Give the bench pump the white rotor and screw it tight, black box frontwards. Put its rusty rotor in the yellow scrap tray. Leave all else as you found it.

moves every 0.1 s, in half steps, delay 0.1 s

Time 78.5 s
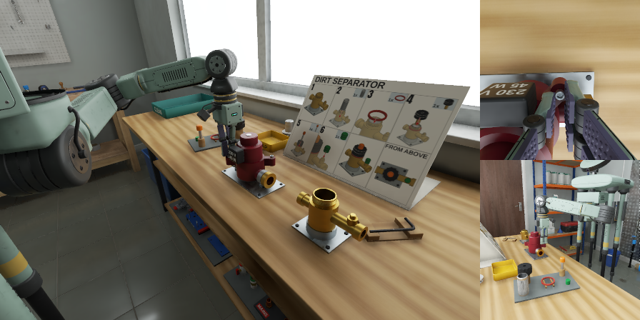C527 R487573414500600500446500584009e399528431

R500500500500500500500
R498500500500492500500
R498500502500450500500
R496500504500404500500
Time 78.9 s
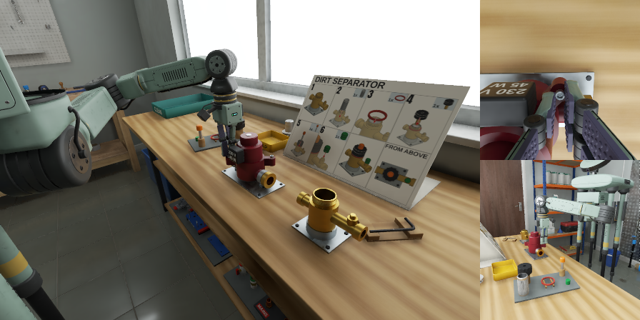C527 R487573415500600500436500577009e399527431

R494500504500380500500
R494500504500376500500
R492500502500374502500
R492500500500372500500
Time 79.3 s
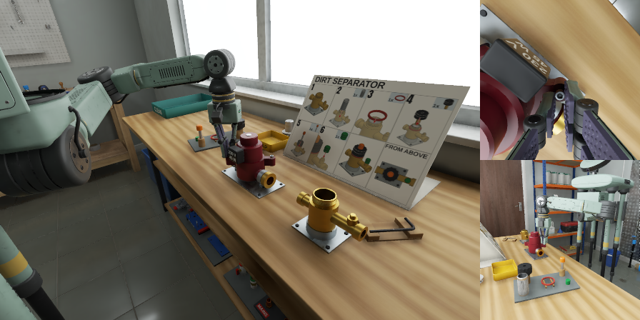C527 R485573415500600500400500501009e397521430

R494500498500374500500
R494500496500374500500
R496500496500376500500
R498500494500384500506
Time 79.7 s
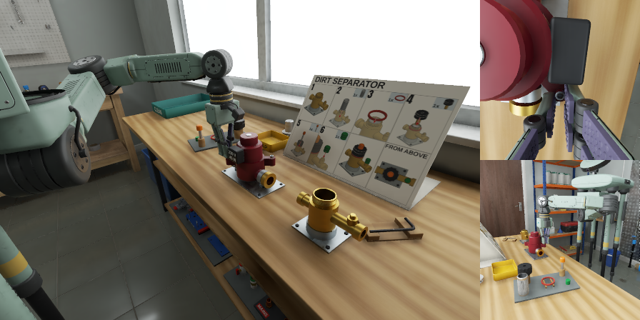C527 R484573415500600500437500422009e394513427

R500500496500424500500
R500500500
hold
R500500500500508500500
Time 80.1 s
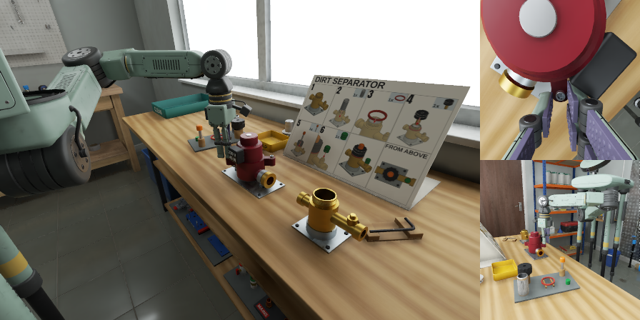C527 R484573414500600500467500406015e394510426

R502500502500550500500
R504500504500596500500
R506502504500620500500
R506502504500626500500
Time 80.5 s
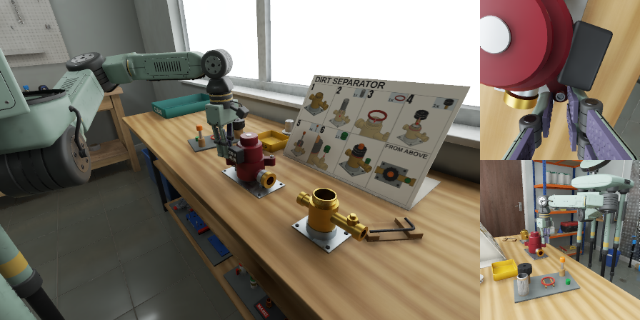C527 R485573415500600500422500438015e395515428

R506500502500626500500
R506500502500626500500
R506500500502624500500
R506500498502624500500
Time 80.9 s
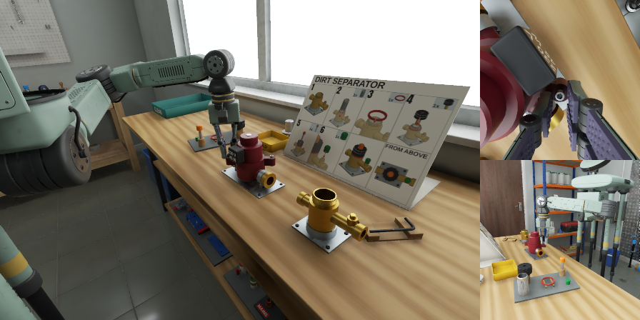C527 R486573415500600500402500522015e397523430

R506500496500626500500
R506500494500618500493
R504500496500578500500
hold
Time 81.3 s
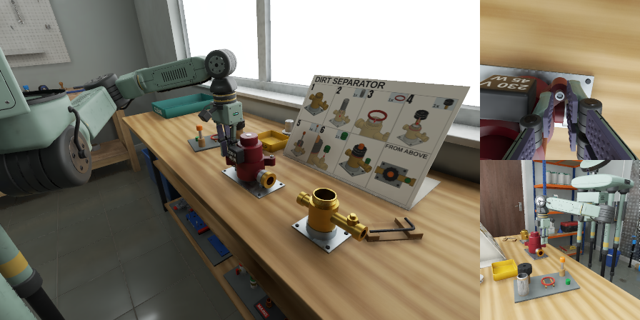C527 R487573414500600500444500583010e399528431

hold
R498500500500500500500
R498500500500500500497
R498500500500492500500
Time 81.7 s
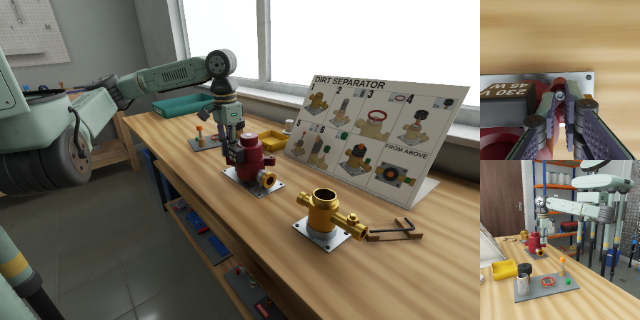C527 R487573414500600500447500585009e399528431

R498500502500450502500
R496500504500404502500
R494500504500380500500
R492500502500376500500
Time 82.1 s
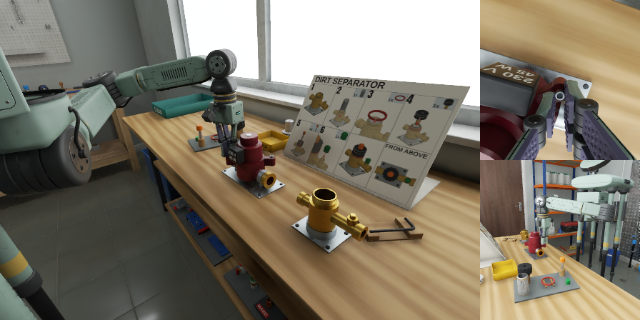C527 R486573415500600500410500544009e398524430

R492500502500374500500
R492500500500374500500
R494500498500374500500
R494500496500376500500
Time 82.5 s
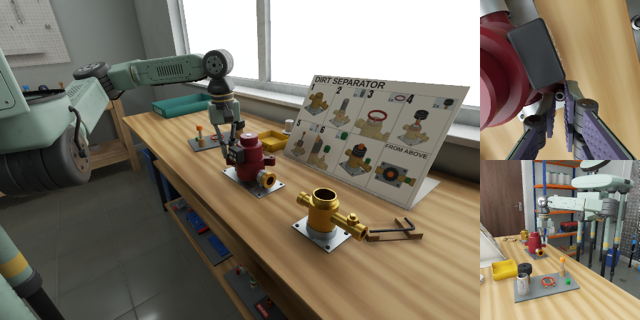C527 R485573415500600500410500457009e395517428

R496500496500376500500
R496500494500380500506
R500500496500422500500
R500500500500468500500
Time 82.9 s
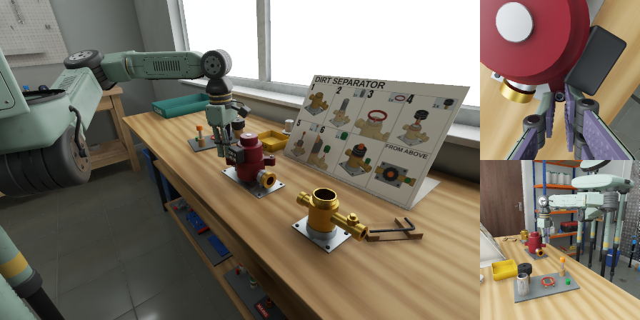C527 R484573414500600500464500407015e394510426

R500500500498494500500
R500500500500508500500
R502500502500550500500
R504500504500596500500
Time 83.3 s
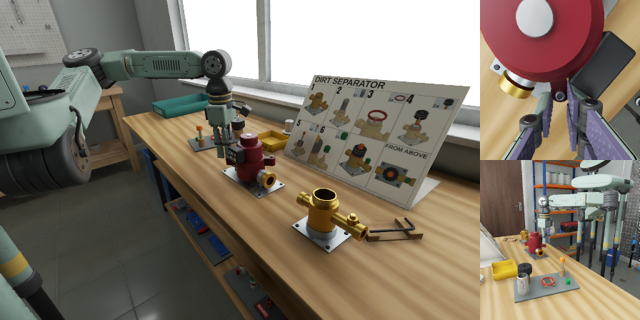C527 R484573414500600500455500411015e394511427

R506500506500622500500
R506500504500626500500
R506500502500628500500
R506502500500624500500
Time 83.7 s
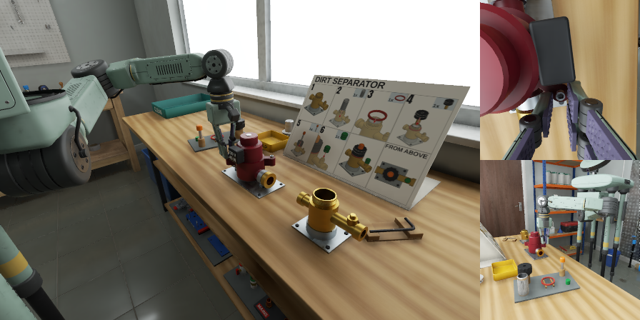C527 R485573415500600500402500478015e396520429

R506502500502624500500
R508500498502628500500
R506500496500626500500
R506500494500618500500e512510503
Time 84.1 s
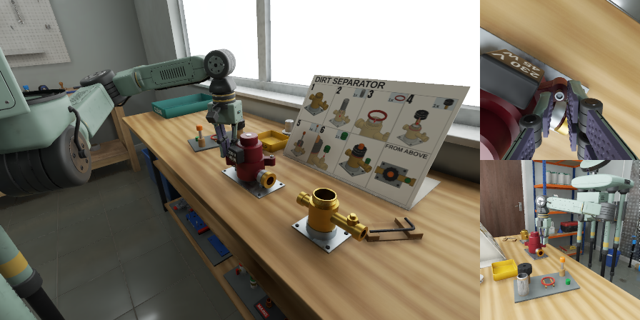C527 R486573415500600500421500561015e398526431

R504500498500576500500
R500500498500530500500
hold
R500500498
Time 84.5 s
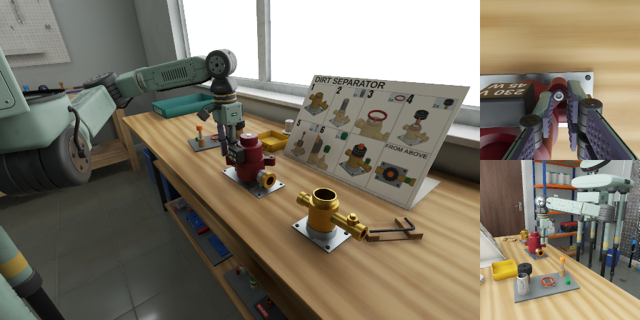C527 R487573415500600500447500585015e399527431

R500500498500498500493
hold
hold
R500500500502500500500
hold
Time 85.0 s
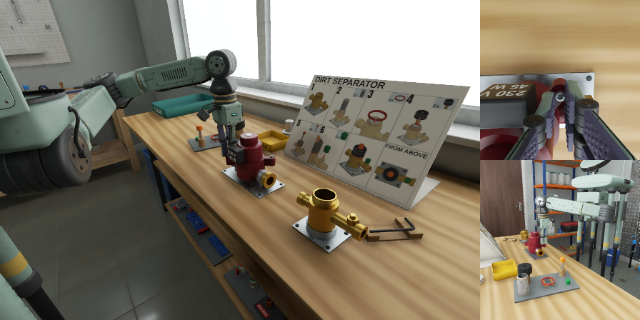C527 R487573414500600500446500584009e399526431

hold
R500500502500492500500
R498500504500450500500
R496500504500404500500
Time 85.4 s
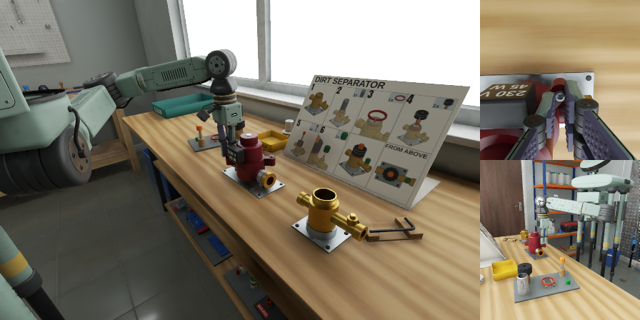C527 R487573414500600500442500582009e399526431

R496500506500380500500
R494500504500376500500
R494500502500374500500e489458489
R494500502500374500500
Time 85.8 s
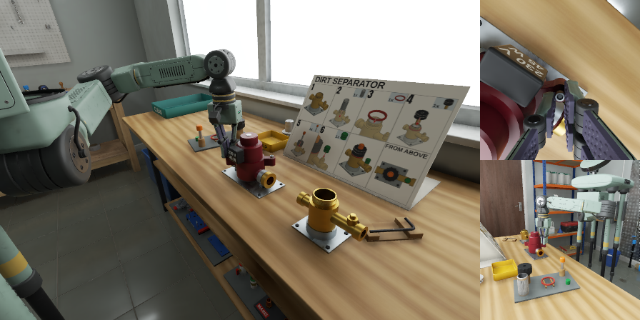C527 R486573415500600500401500512009e396519429

R494500500500374500500
R494500498500372500500
R496500496500376500500
R496500496500382500505e496486494
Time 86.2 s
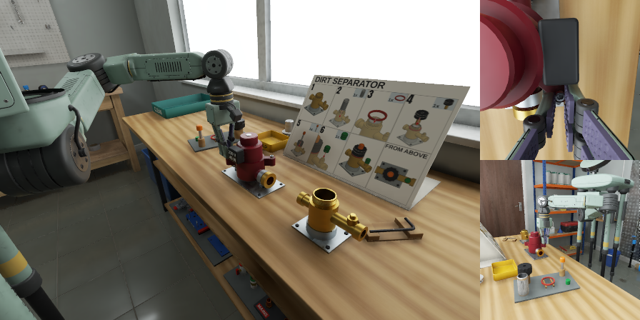C527 R484573415500600500428500430009e394511426

R498500498500422500500e500508502
R500500500500468500500
hold
R500500500500508500500
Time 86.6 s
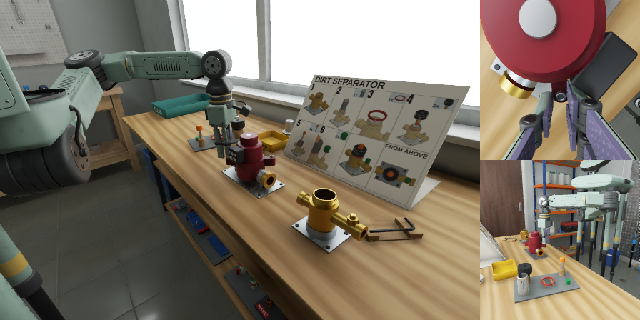C527 R484573414500600500467500406014e394511427

R502500502500550500500
R502500504500596500500
R504500504500620500500
R506500504500624500500
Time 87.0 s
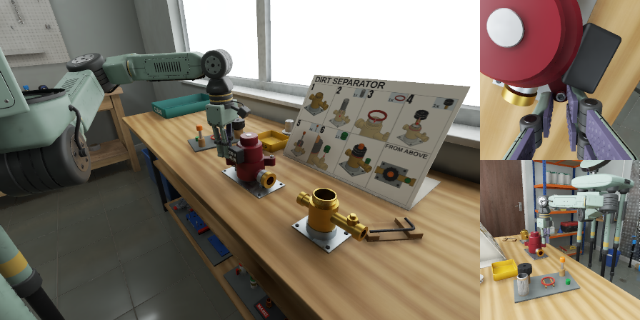C527 R484573415500600500429500429014e395517428

R508500502500626500500
R508502500500626500500
R506500498502626500500
R506500498502628500500
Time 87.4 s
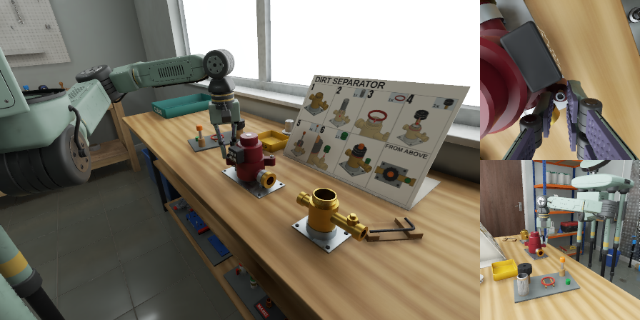C527 R486573415500600499400500510014e397524430

R506500496500628500500e514512503
R504500496500618500493e508492498
R502500496500574500500
R500500498500532500500
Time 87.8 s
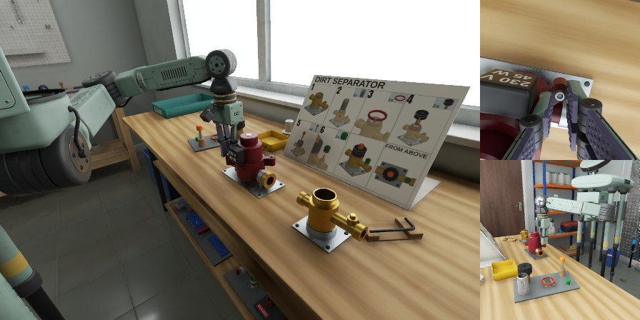C527 R487573415500600500441500581011e399525431

hold
hold
hold
R500500502500492500500
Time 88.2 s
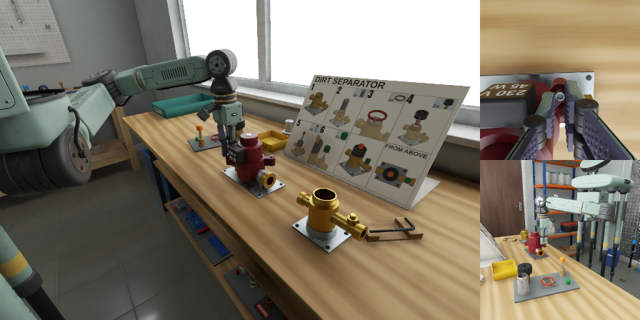C527 R487573414500600500447500585009e399525431

R498500502500450500500
R496500504500404500500
R494500504500378500500
R494500504500376500500
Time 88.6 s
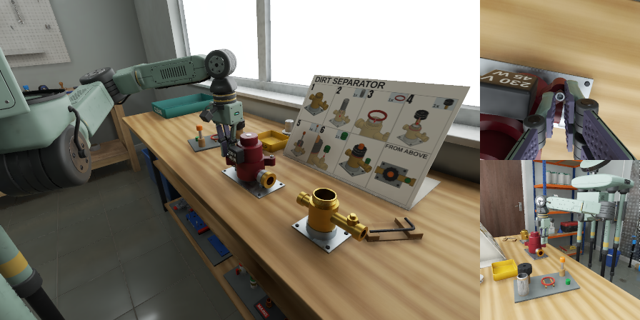C527 R486573415500600500416500554009e397521430

R494500502500374502500
R494500500500372502500
R494500498500372500500
R494500498500376500500
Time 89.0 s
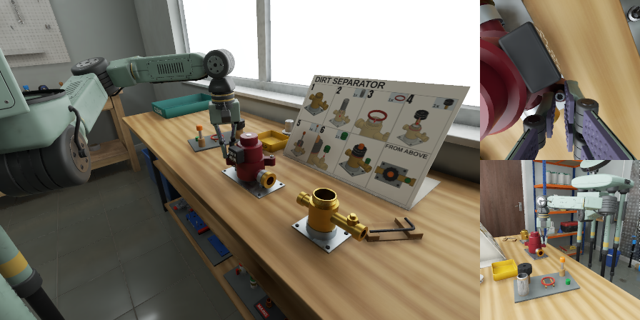C527 R485573415500600500406500467009e395513427

R496500496500376500500e494478492
R496500496500382500505e494490496
R498500496500424500500
R500500500500468500500
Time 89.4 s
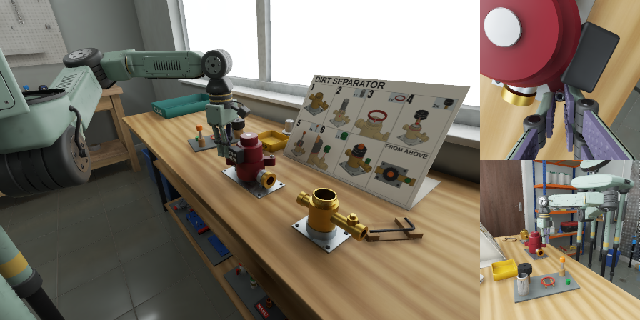C527 R484573414500600500461500408011e394510426

hold
R500500500500508500500
R502500502500550500500
R504500504500596500500
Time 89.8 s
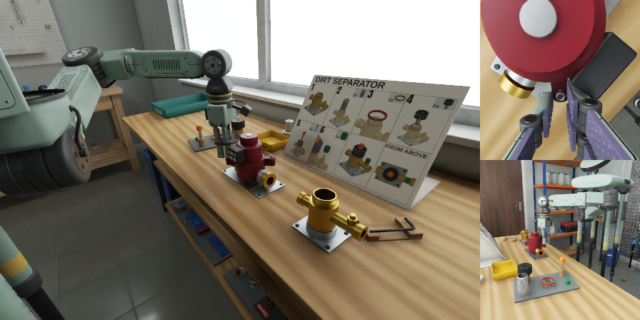C527 R484573414500600500461500408014e394511426

R506502504500618500500
R506502504500624500500
R506500502500624500500
R506500500500628500500
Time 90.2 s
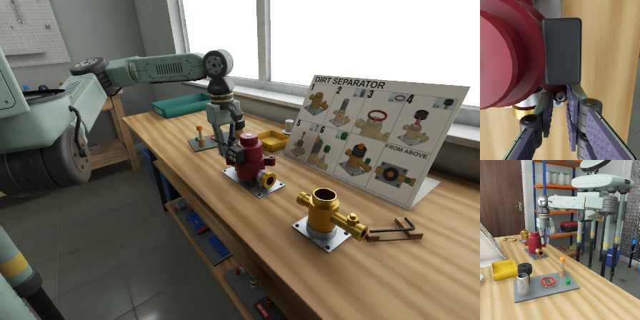C527 R485573415500600499406500466014e396519429

R506500498502626500500
R506500498500624500500
R506500496500626500500
R506502496500620500493
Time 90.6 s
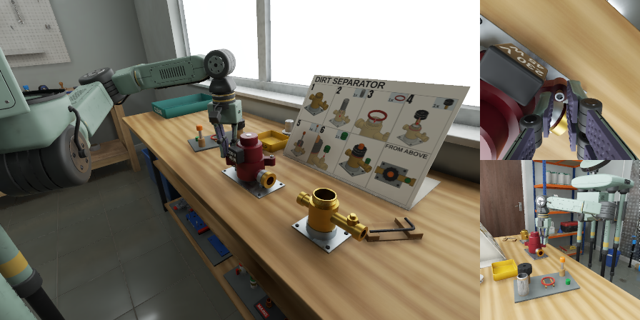C527 R486573415500600500414500552014e398526431

R504500496500578500500
R500500498500532500500
hold
hold
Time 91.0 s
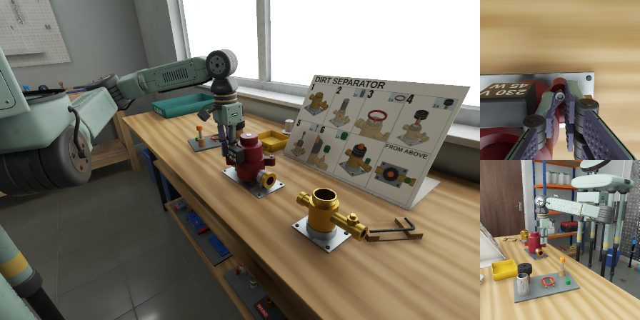C527 R487574414500600500447500585009e399528431

hold
R500500500500490500500
R498500502500450500500
R496500504500404500500
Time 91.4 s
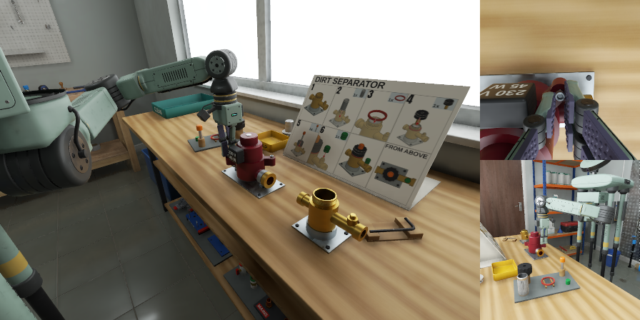C527 R487574414500600500442500582009e399527431

R494500504500378500500
R494500504500374500500
R492500502500374502500
R492500500500372500500
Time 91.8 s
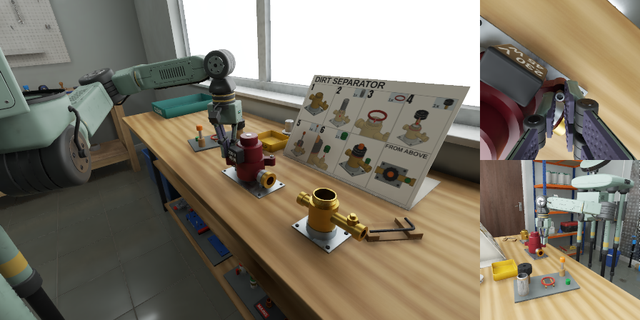C527 R486573415500600500401500511009e397521430

R494500498500376500500
R494500496500374500500
R496500496500376500500
R496500496500384500506
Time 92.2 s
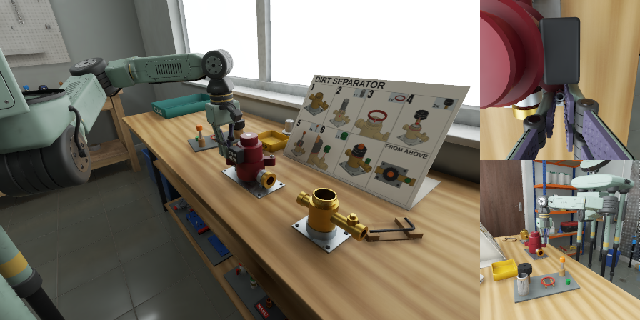C527 R484573415500600500428500430009e394514427

R498500496500422500500
R500500500500470500500
hold
hold
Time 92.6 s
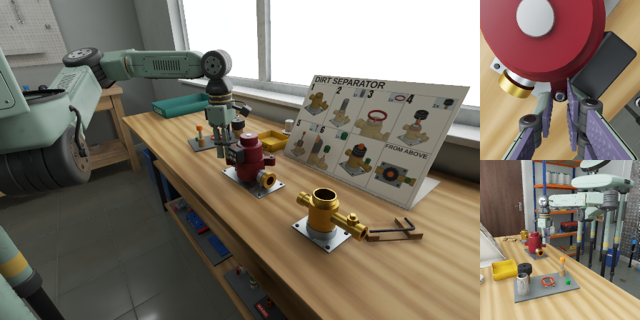C527 R484573414500600500467500406015e394510426

hold
R502500502500542500500
R504500504500582500500
R504500504500602500500
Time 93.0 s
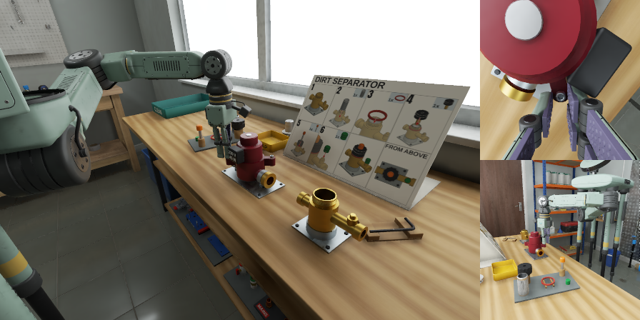C527 R484573415500600500443500418015e394513427

R504500504500604500500
R504500502500602500500
R506500500500596500492
R504500500500562500500
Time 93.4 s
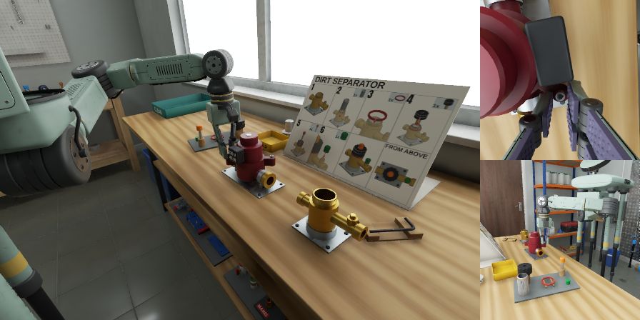C527 R485573415500600500403500476015e396520429

R500500500500526502500
hold
hold
hold
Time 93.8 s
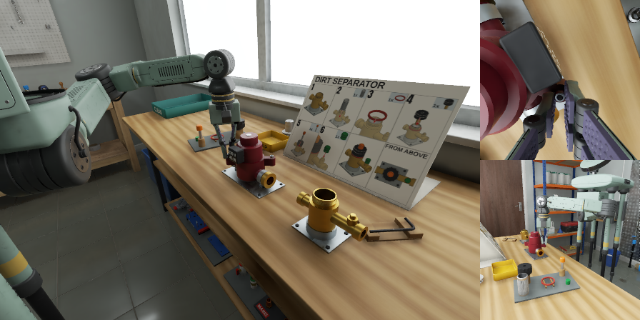C527 R485573415500600500401499487009e396520429

R500500500500492500500
R498498500500458500500
R496498500500422500500
R496498498502400500500
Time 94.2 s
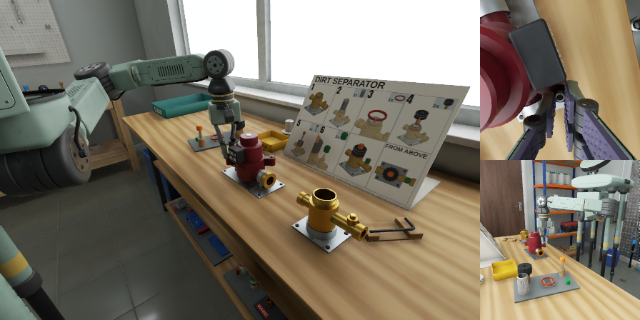C527 R485573415500600499408499461009e396518429

R496498498502396500500
R496498496500398500500
R496498496500402500500
R498496498500436500500
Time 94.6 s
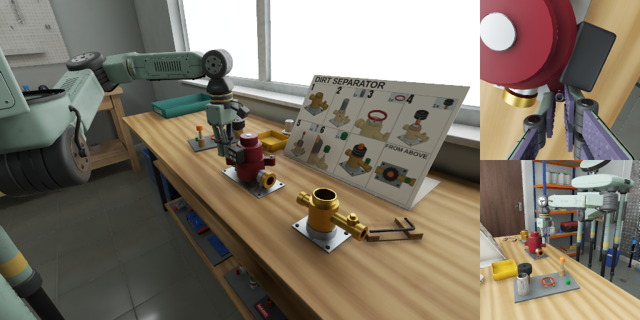C527 R484573414500600500456500410009e395511427

R500492500
R500494500
R500498500500500500500
hold
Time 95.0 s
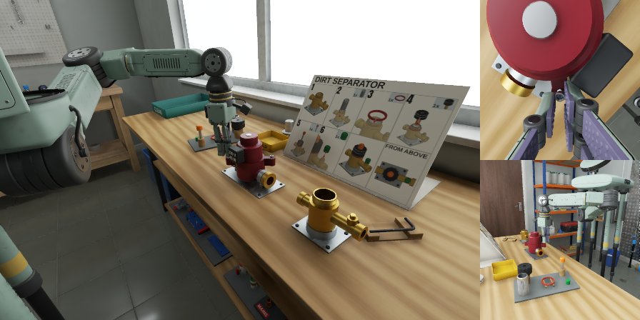C527 R484572414500600500467500406009e394510426

R500500500
R500498500
R500488500
R500478500
R500472500
